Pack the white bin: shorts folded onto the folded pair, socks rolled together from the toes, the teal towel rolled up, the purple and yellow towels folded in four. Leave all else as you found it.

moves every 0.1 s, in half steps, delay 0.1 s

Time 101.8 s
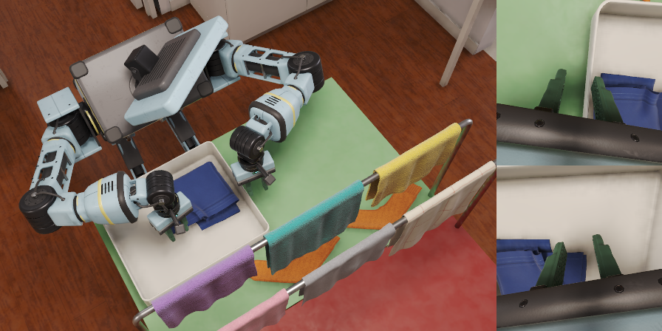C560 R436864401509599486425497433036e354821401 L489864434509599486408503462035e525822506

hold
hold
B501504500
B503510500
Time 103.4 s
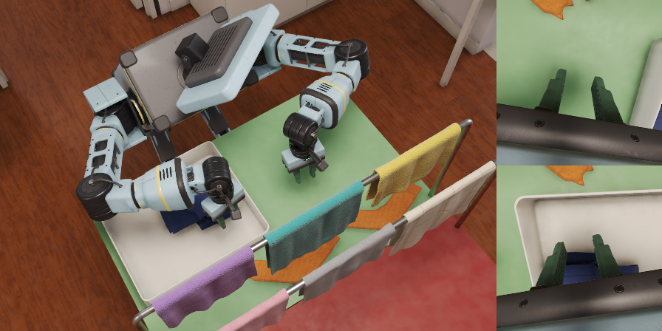C560 R471864410509599486426497433036e388821409 L524864444509599486408503461035e558822516

hold
hold
R504500491500502500500 L501504487498496499500 B500500500
R512500479502504501500 L509510475496490500500
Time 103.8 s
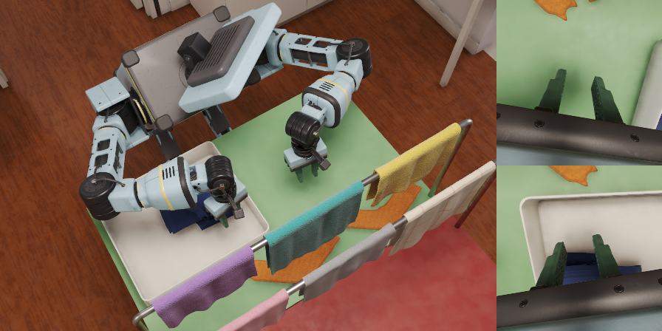C560 R472864410510599486426497433036e391821410 L525864444509599486408503461035e560822517

R518502469504506502500 L513516462495484502500
R522504462504510502500 L513520451493480501500
R523506460504510500500 L515522447491478500500
R523506460504510500500 L517524448491478500500
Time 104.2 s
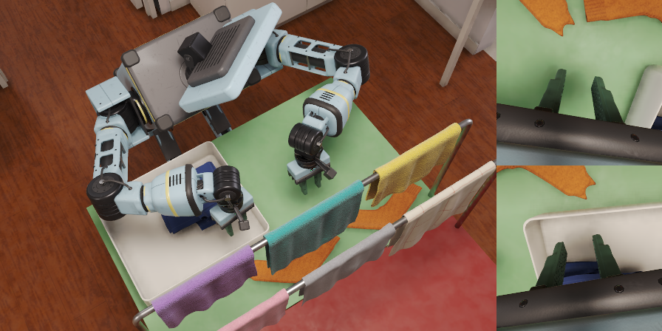C560 R477865403508599488422498437036e395822410 L528868435511598482414500449035e558824512

R524506462504512502500 L516524450491478500500e484506473
R522508466504510502500 L516526450491478500500
R518510469504508502500 L518528451493482501500
R518512469504506502500 L517530453493486501500
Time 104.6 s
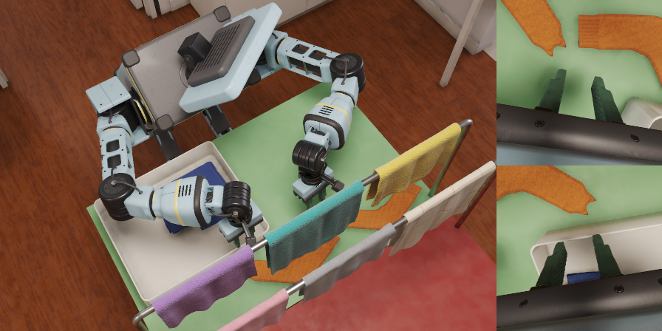C560 R481866395506599491418500443036e402824411 L531873424513597479424496435035e555826506

R518518471502504501500e526504505 L518530455494488499500
R517522472502502501500 L518532455494488499500
R516524474504502502500 L518534455494488499500
R514528478504504502500 L516536459494490499500
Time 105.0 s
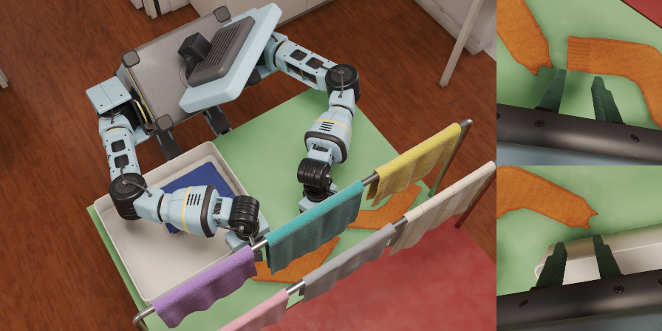C560 R485871389504600494416500446036e408826412 L535880414515596476431493428035e552831500

R510524483 L514530469496492500500
R507518490500502500500 L510520478496494500500
R504510495 L505510489
R501504498500500500500
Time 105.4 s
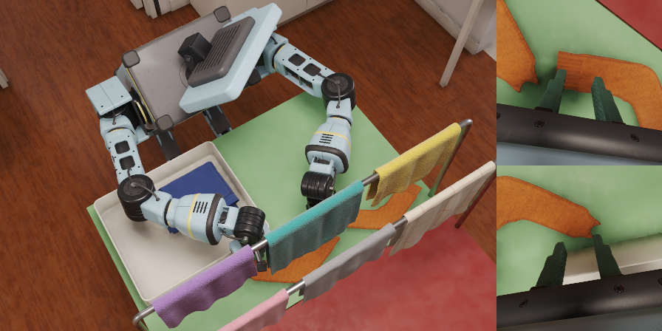C560 R487876386503600495415500447036e412829412 L538886407517595474435491425035e549835496

L500500500
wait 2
R502508501 L500502500
R502518501 L500508500
R504532502 L502514501e500498500
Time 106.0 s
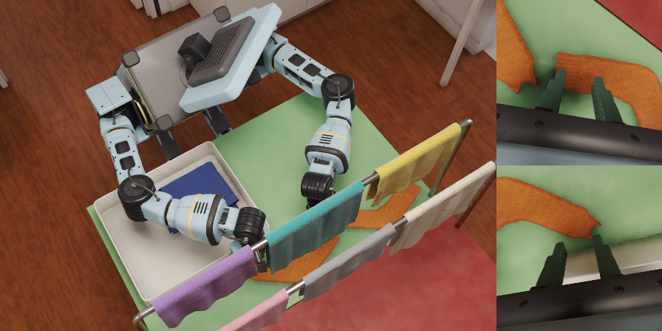C560 R487876386503600495415500447036e412830412 L538886407517595474435491425035e549836496

R504540500 L503516499
R504542500 L503516499
R504542500 L500518500
R505540502 L502516501
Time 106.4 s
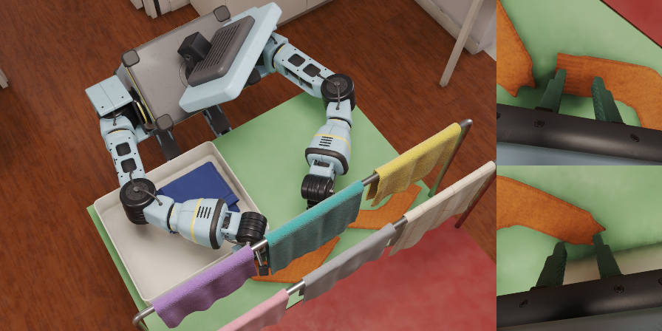C560 R488885386503600495415500447036e413834411 L538890407517595474435491425035e549836496

R505540502 L502516501
R504534500500498500500 L500516500
R502524501 L500512500
R502512501
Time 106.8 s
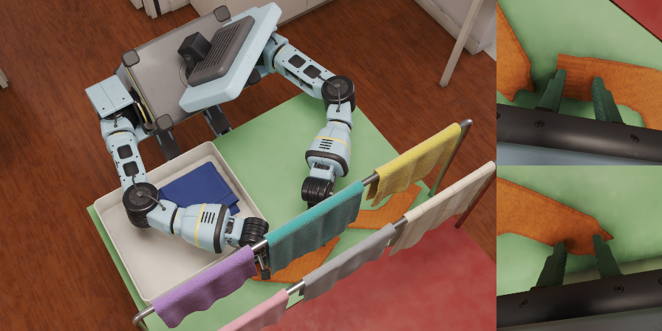C560 R489893386503600496415500447036e413839411 L539893407517595474435491425035e549838496

Re502494501
hold
hold
hold
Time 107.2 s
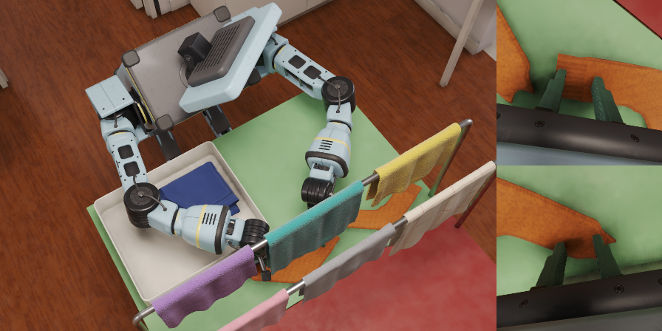C560 R490895386503600496415500447036e413838411 L539894407517595474435491425035e549839496

R500502500 L501502498
R500506500 L501504498
R500508500 L501506498
R498506499 L501506498
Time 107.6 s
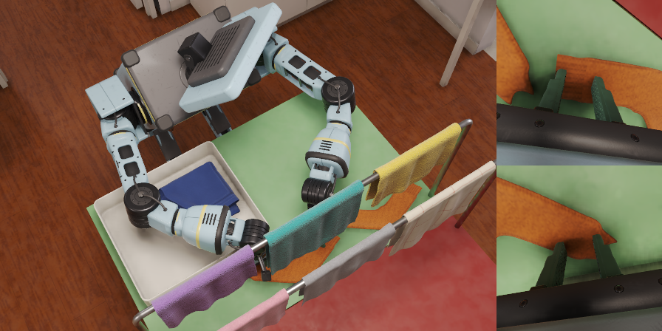C560 R490895386503600496415500447036e413839411 L539895407517595474435491425035e549839496

R500506500 L501506498
R500506500 L501506498
R501508498 L501508498
R501508498
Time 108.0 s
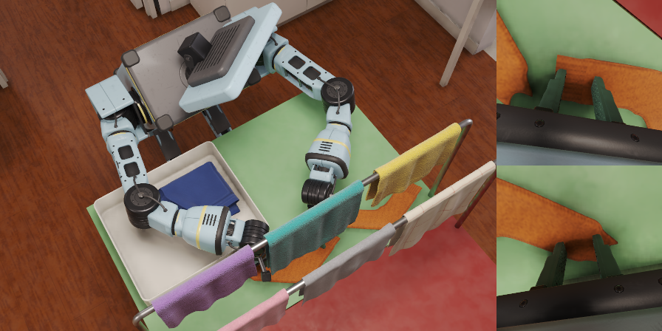C560 R489897386503600496415500447036e413840411 L539895407517595474435491425035e549840495

hold
L501508498499500502500
hold
hold
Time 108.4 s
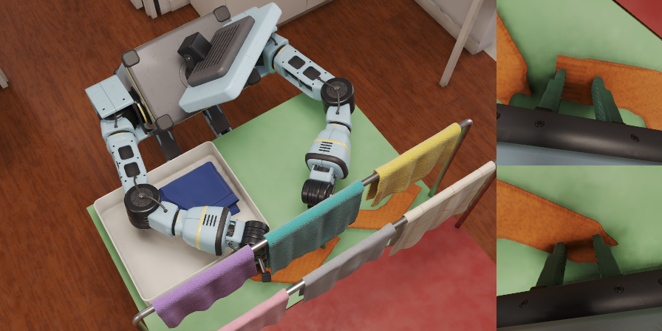C560 R489897386503600496415500447036e413840411 L539895406517595474435490425035e549840495

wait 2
R500500500500500500493 L500508500500500500495
R502504501 L501506498
R504506500500500500490 L497506497499500502496
R504508500 L495508496499500502494
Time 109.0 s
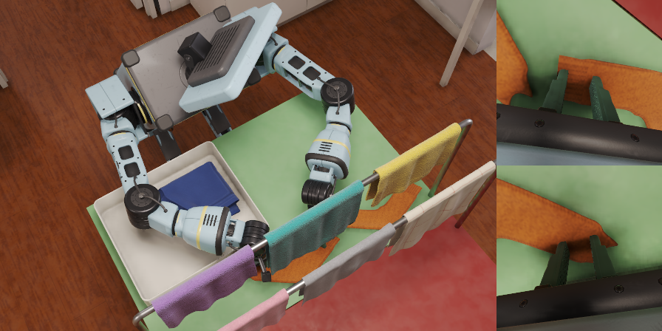C560 R490898387503600495415500447025e413840411 L539895406517595474435491425027e549840495

R504508502500500500495 L495506496499500502492
R505508502 L496506494
R505508502501500503496 L496508494500500500497
L495508496
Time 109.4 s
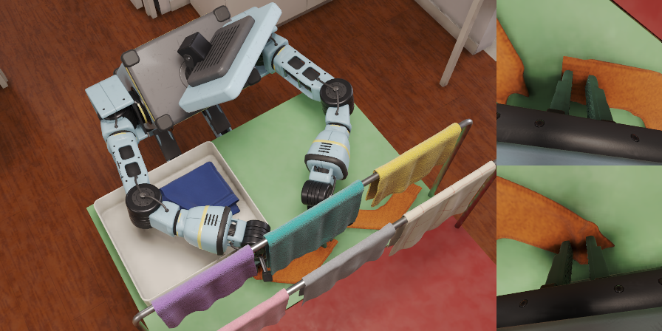C560 R491898387503600495415500447016e414840411 L538895405517595473435490425016e548840495

R504508502500500500495 L495506496502500501495
R505508502 L496508494
R504508502500500500497 L496508494499500502497
R505510502
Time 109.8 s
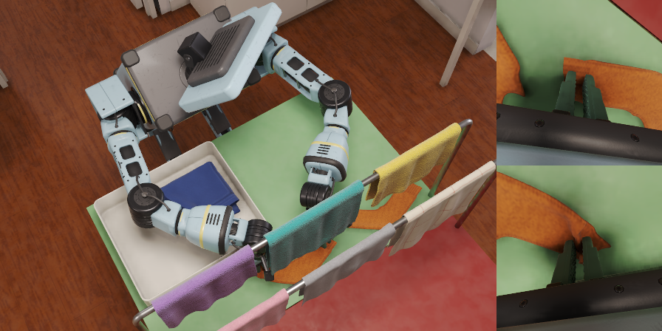C560 R491898387503600495415500447006e415840412 L538896405517595474435491424007e547840493

R504508502502500501495 L497508497500500500495
hold
R502510501500500500500
hold
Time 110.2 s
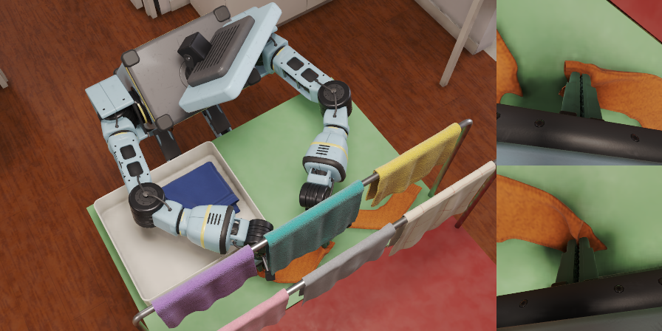C560 R492898388503600496415500447003e416841412 L538896404517595474435491424002e546840493

hold
R500508500
L499508497
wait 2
R503498503498500499500 L502500501
R506488505495500498500 L505492502501502503500
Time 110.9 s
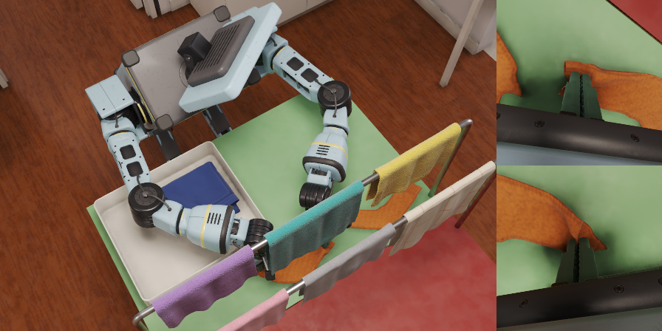C560 R492898388503600495415500447003e416841412 L538896404517595474435491424002e546840493

R509480504494500495500 L509484504
R509474504495502496500 L508478506
R507474503495502498500 L506478505
R506478505495500498500 L506480505
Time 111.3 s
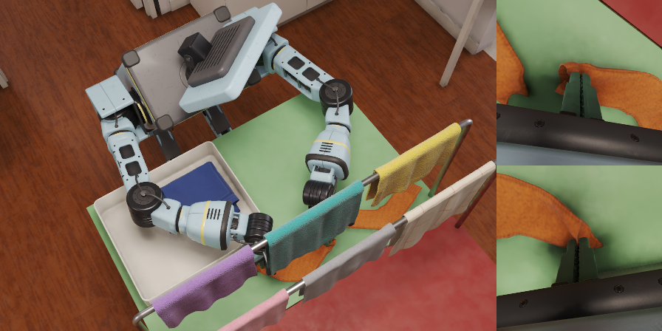C560 R494894389506599491415500447003e415838412 L539893405516595474435490425002e547839494

R505488504
R500496500498500499500 L502496501
hold
hold
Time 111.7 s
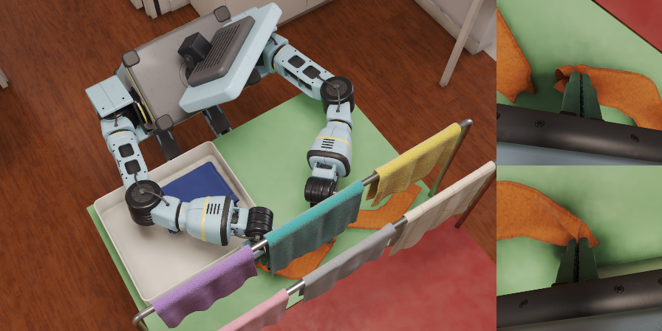C560 R495891389507599489415500447003e415837412 L540890406516595474435490425002e548838495

hold
hold
R500500500
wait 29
R507498503 L505498504
R516494509498500499500 L514496508
R522492514 L524490515498500499500
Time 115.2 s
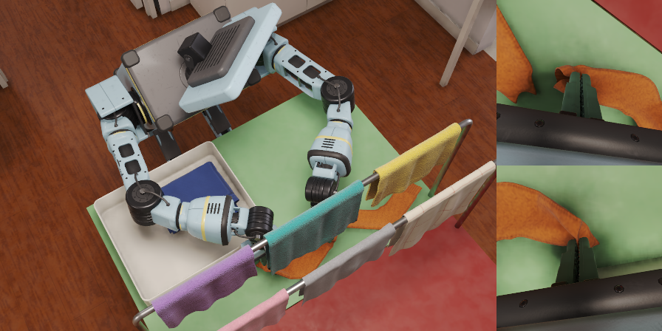C560 R496891390507599488415500447003e415837412 L541890406516595474435490425002e548838495

R528490515497500497500 L529488519
R532488517497500497500 L530488520498500499500
R529488518496500498500e525488513 L529488519e518488523
R524492515e518490513 L523490517498498499500
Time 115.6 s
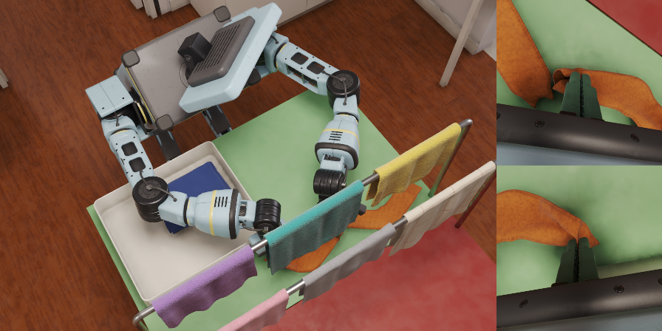C560 R502888394509599487415500447003e420836414 L547887410516595473434490425002e553837500

R517494510498500499500e516494509 L517492512
hold
L502498501
R500500500
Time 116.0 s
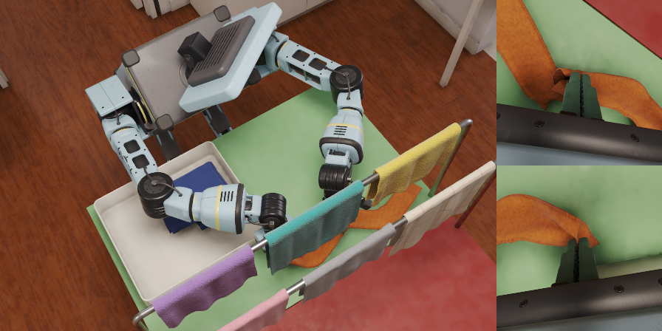C560 R505887395509599485415500447003e423834416 L550886412517595472435489425002e555835503

L500500500
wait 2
B500501500
B500505500
B500510500
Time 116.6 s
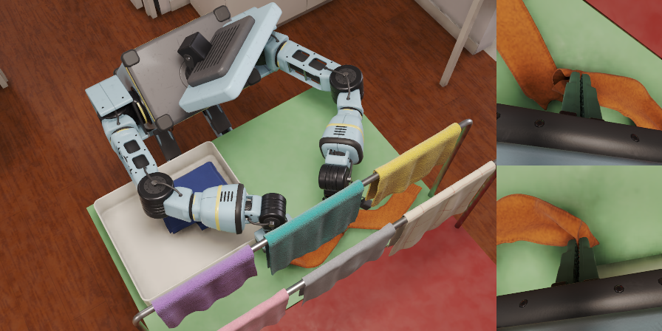C560 R505887395509599485415500447003e423834416 L550886412517595472435490425002e555835503

B500516500
B500521500
B500525500
B500528500
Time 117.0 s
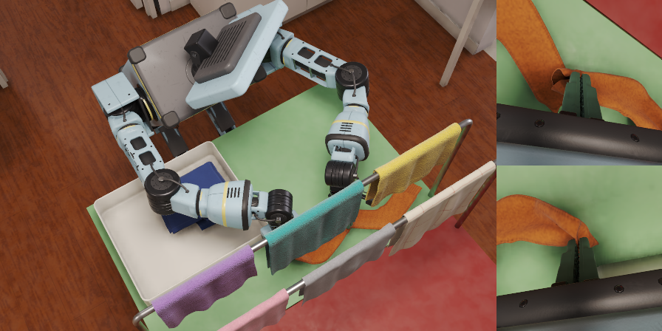C560 R510887399509599486415500447003e429834420 L555886416517595472435490425002e561835507

B500531500
B500534499
B500535499
B500535500
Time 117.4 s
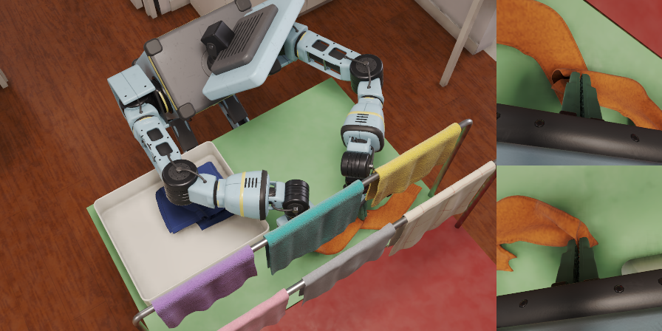C560 R522887406509599485415500447003e440834427 L567886423517595472435490425002e572835514

B500535500
B500534500
B500533500
B500530500
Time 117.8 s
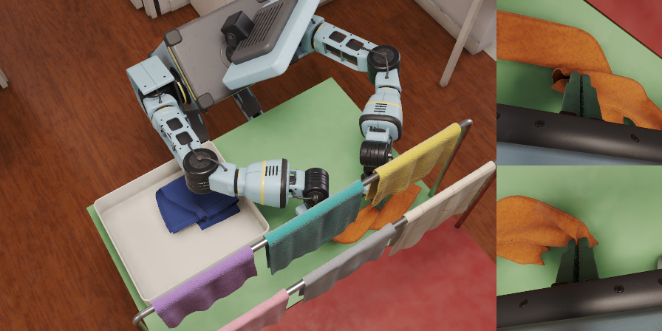C560 R535887414509599485415500447003e453834435 L580886431517595472435489425002e585835522

B500526500
B500522500
B500518500
B500514499
